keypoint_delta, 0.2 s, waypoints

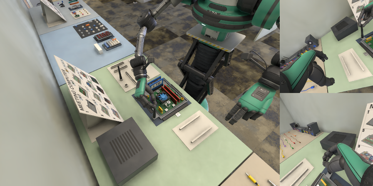R 39 575 377, 62 64 -44, -56 -3 -83, 2, tips 14 40 123, 23 58 125, 7 57 126, -10 42 56, -22 42 51. L 338 491 274, -1 100 0, 73 0 68, 68, tips 15 -5 125, 23 -88 126, 6 -89 126, -10 -40 66, -21 -39 59. Base. Camera 703, -4 79 61, 100 5 0

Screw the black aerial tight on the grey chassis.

R506500508489501481491501491t507529486i497483493m498482491r500501499l501499500 L500500500496500497503500503t500500500i500500500m500500500r500500500l500500499
